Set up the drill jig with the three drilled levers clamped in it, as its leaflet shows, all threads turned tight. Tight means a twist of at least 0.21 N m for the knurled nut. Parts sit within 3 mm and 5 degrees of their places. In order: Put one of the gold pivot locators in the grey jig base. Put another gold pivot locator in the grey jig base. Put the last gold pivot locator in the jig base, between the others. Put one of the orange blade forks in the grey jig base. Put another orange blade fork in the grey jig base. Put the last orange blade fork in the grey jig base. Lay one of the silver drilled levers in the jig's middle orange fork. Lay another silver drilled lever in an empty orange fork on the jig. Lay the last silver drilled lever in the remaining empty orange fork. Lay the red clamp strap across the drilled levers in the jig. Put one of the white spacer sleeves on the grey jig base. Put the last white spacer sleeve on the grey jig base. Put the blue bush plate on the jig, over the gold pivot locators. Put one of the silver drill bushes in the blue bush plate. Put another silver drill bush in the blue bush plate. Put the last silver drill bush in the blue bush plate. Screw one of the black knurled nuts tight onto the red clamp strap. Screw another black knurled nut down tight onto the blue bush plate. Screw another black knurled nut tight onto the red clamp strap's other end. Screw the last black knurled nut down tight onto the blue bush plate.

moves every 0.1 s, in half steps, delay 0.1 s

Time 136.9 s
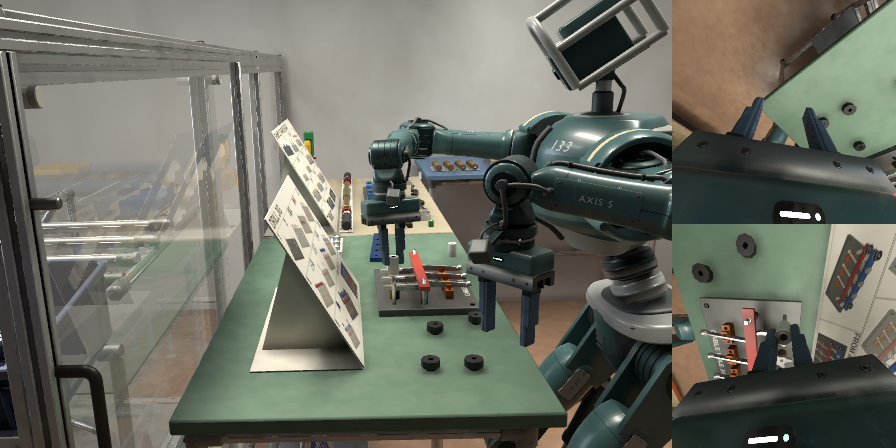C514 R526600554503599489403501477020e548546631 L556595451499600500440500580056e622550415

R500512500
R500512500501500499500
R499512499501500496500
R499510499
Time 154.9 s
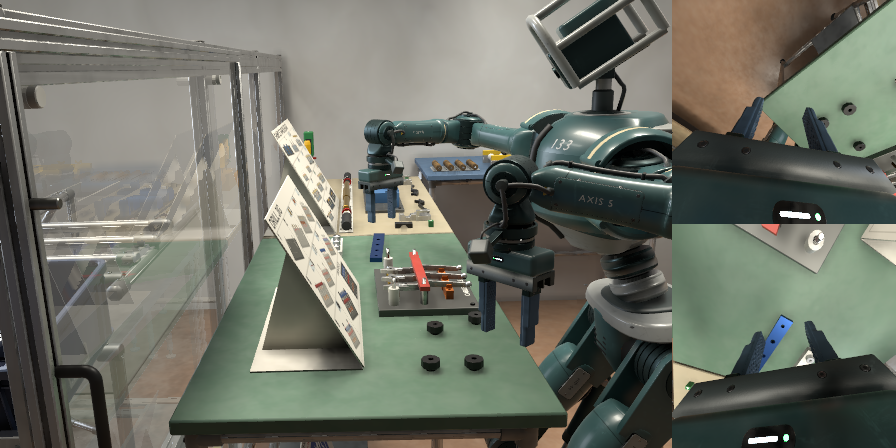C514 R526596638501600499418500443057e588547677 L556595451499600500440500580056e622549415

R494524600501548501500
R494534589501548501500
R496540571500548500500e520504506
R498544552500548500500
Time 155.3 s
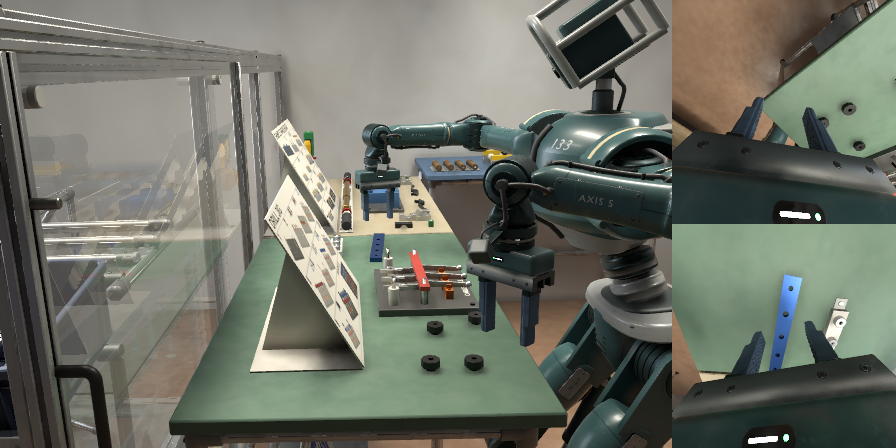C514 R525602658500600499403500475057e596549680 L556595451499600500440500580056e622549415

R498542532501548501500
R500540520501542501500
R500532508500528500500
R500522503500516500500
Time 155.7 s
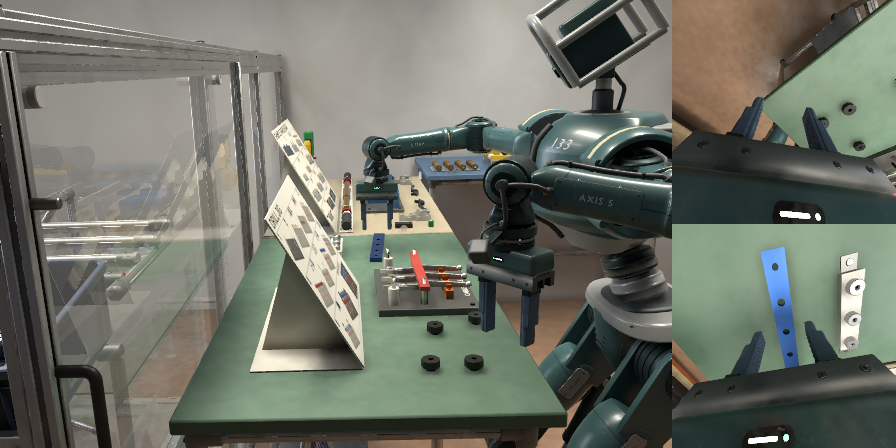C514 R525610664500600499400500507057e598551681 L556595451499600500440500580056e622549415

R500514500
hold
hold
hold
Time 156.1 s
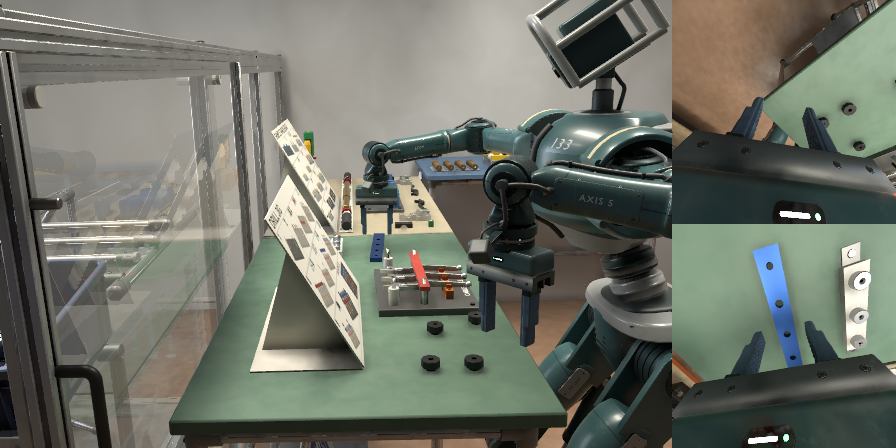C514 R525613665500600499401500511057e598551681 L556595451499600500440500580056e622549415

R500510497
R499522496
R500538494
R499548496
R499544499
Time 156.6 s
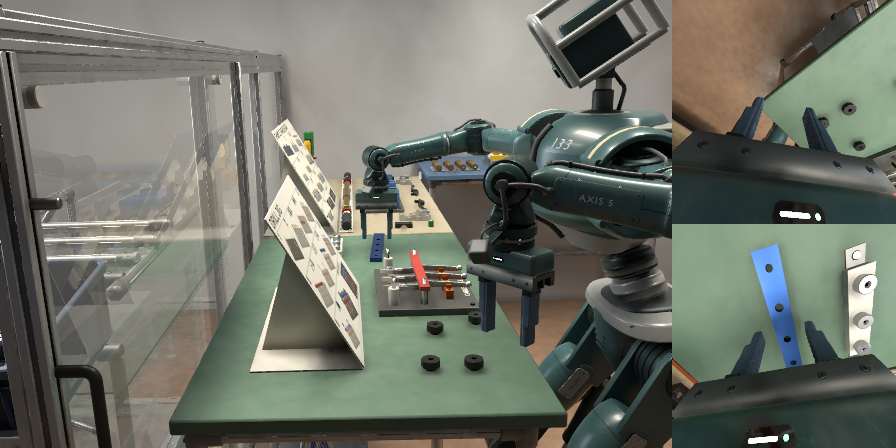C514 R525617664500600499401500511057e598552681 L556595451499600500440500580056e622549415

R500532500
R500520500
hold
R500504500
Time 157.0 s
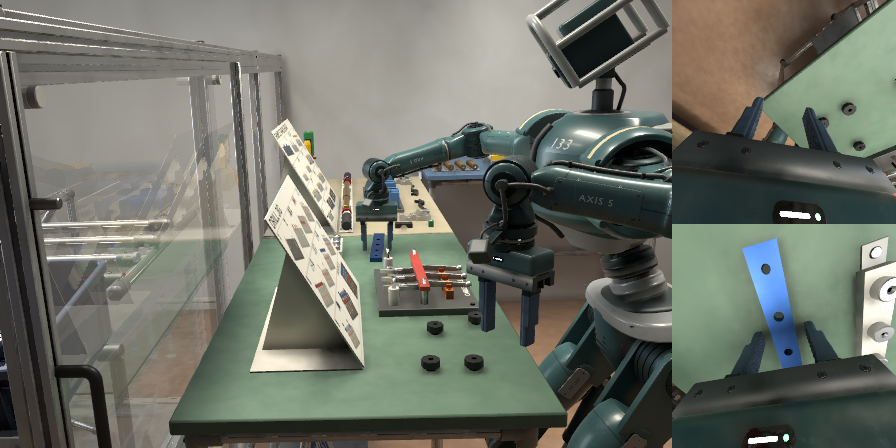C514 R525625664500600500401500511057e597554680 L556595451499600500440500580056e622549415

hold
hold
hold
R500498500500500500460
R500498500500500500460
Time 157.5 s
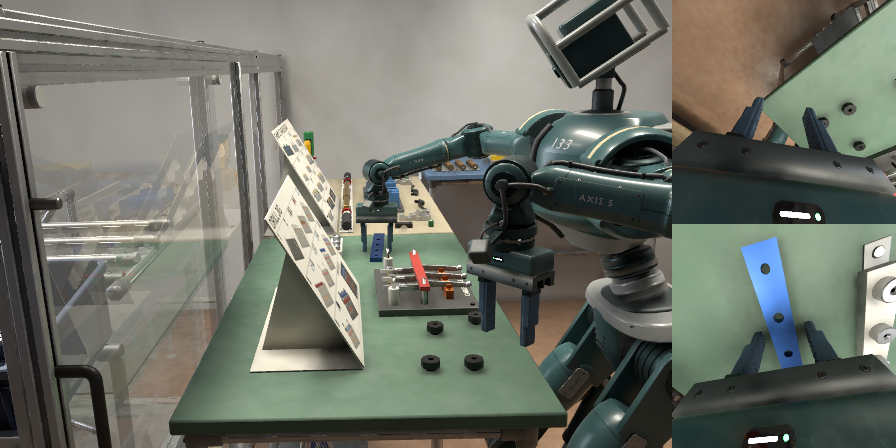C514 R525625664500600500401500511057e597554680 L556595451499600500440500580056e622549415

R500500500500500500460
R500500500500500500460
R500500500500500500463
hold
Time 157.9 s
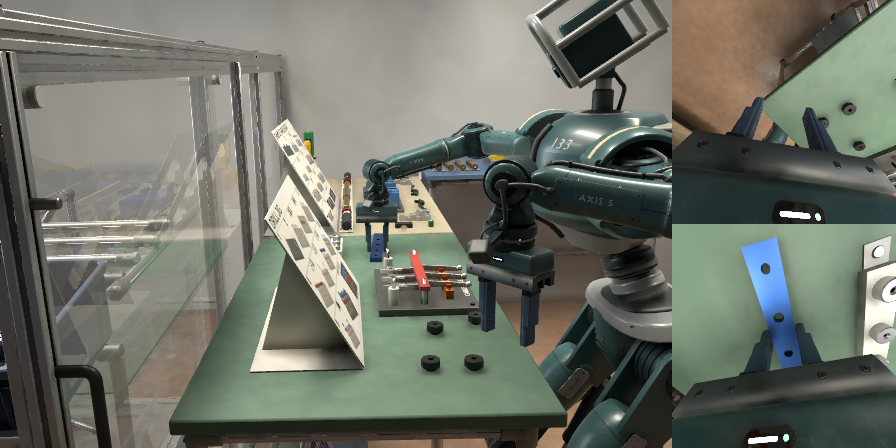C514 R525625664500600500401500511032e597554680 L556595451499600500440500580056e622549415

R499494499
R499484499500498500500
R499468493
R500452486500498500500
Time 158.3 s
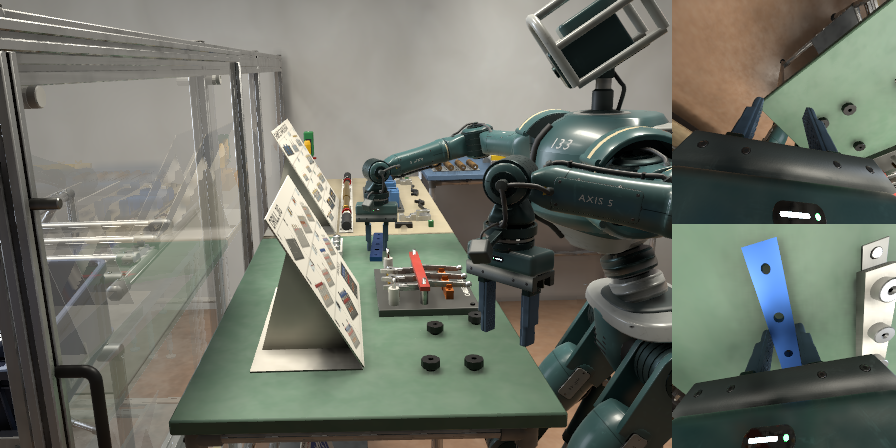C514 R525624664500600499401500510032e597554680 L556595451499600500440500580056e622549415

R501438469
R502430448501498499500
R503432425e480480491
R502440410500498500500e468480487
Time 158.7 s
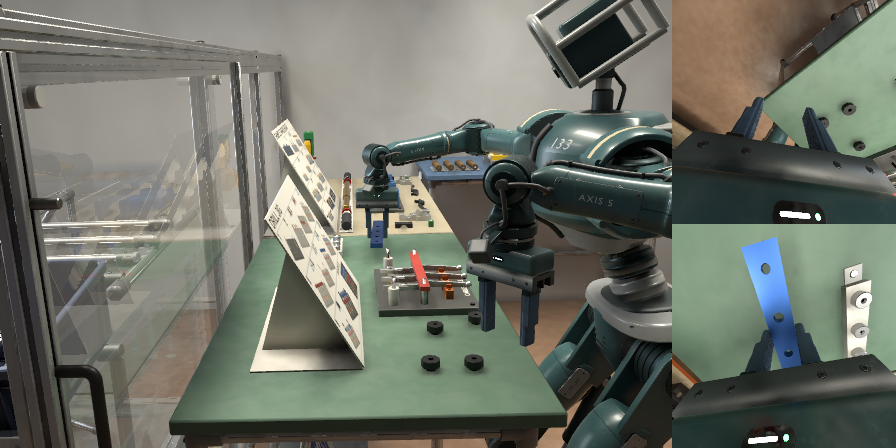C514 R525612657500600499400500509032e596552680 L556595451499600500440500580056e622549415

R502450401500498500500e462480484
R502458395e455482479
R502462390499498499500
R504470388499496499500
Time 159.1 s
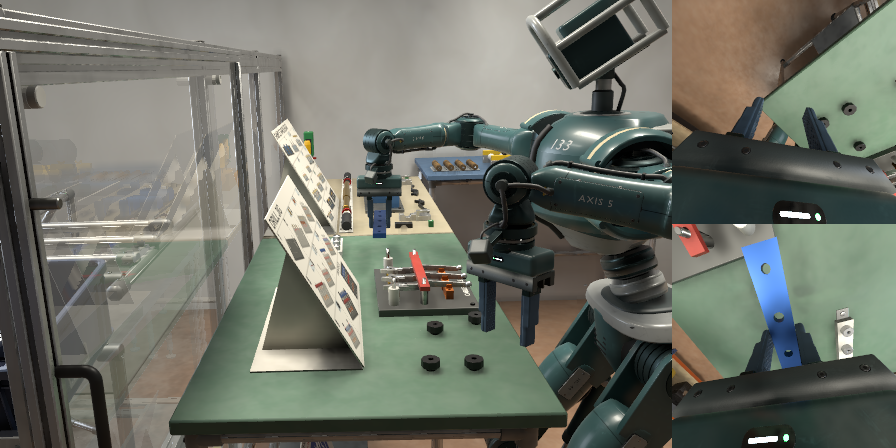C514 R525601637500600500400500508032e589547677 L556595451500600500440500580056e622550415

R504476388
R504480388
R502484387500498500500
R501488385
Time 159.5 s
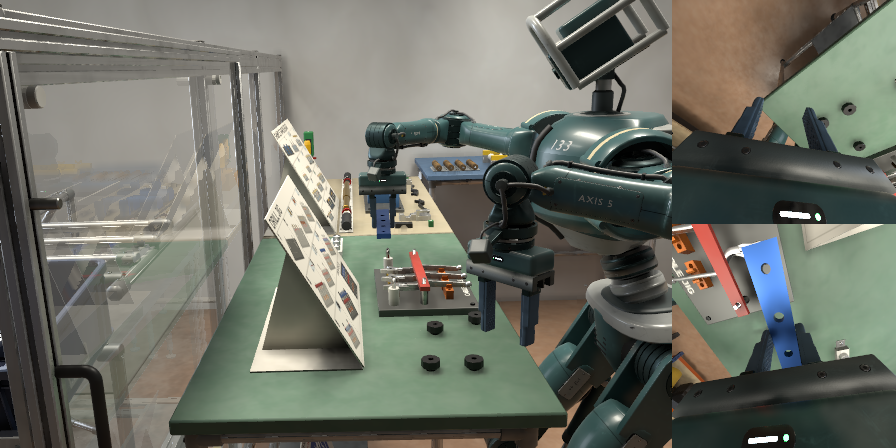C514 R526596614501600500400501507032e576545669 L556595451499600500440500580056e622550415

R502494387500498500500e435484435
R504500388499498499500e439486431
R505508398497496500500e448496434
R505516412e456500437
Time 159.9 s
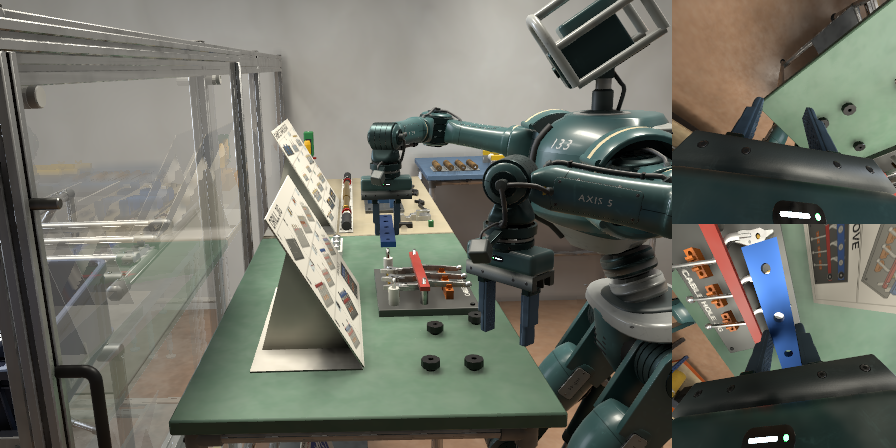C514 R526594590501600500400501505032e562542655 L556595451499600500440500580056e622549415

R501520432e466506447
R501526452500498500500e475510460
R499530470
R499528487
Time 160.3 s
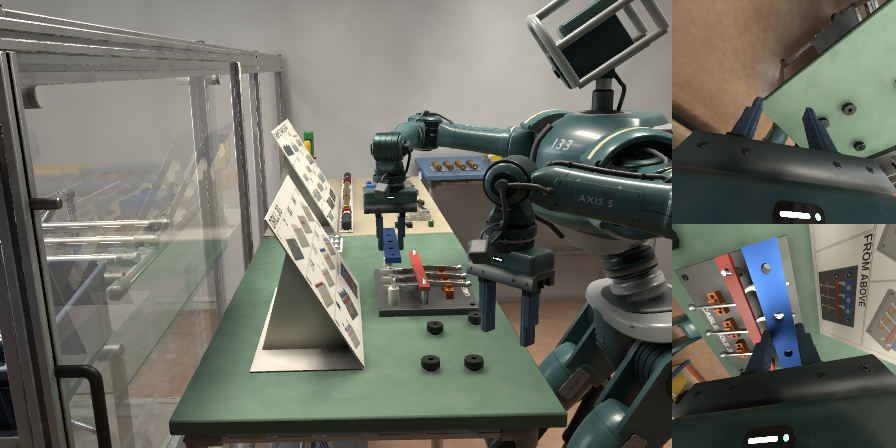C514 R527599575501600500400501504032e554543644 L556595451499600500440500580056e622549415

R500520497
R503510500
R501504501
hold
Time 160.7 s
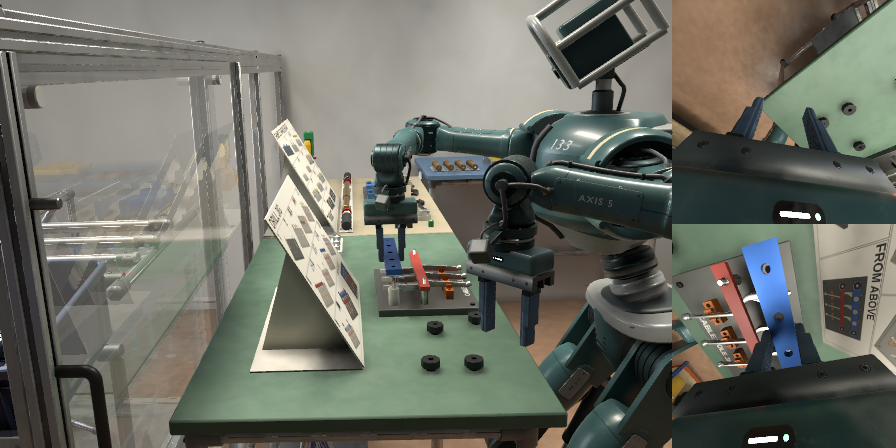C514 R527604573501600499400501503032e553545643 L556595451499600500440500580056e622550415

R500500500
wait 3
R500500500501498501500
R500504500
R500508500504500501500
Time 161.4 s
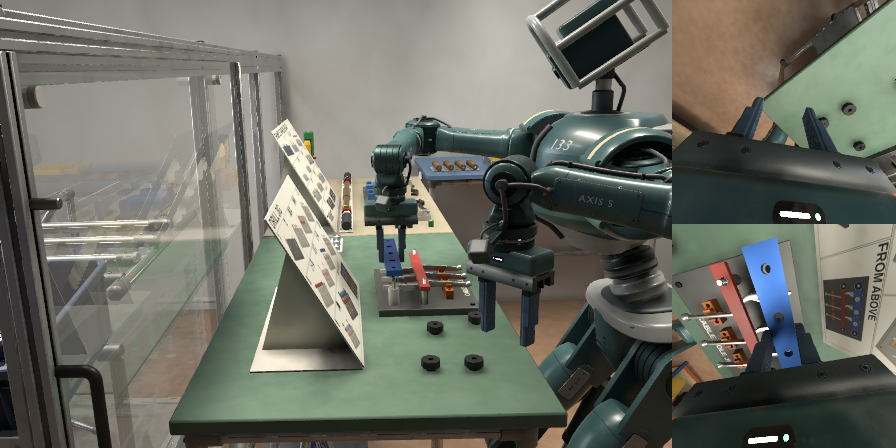C514 R527604573501600499400501503032e553546643 L556595451499600500440500580056e622550415

R500510500503500500500
R499510501
R499508501497500497500
R497508503496500496500
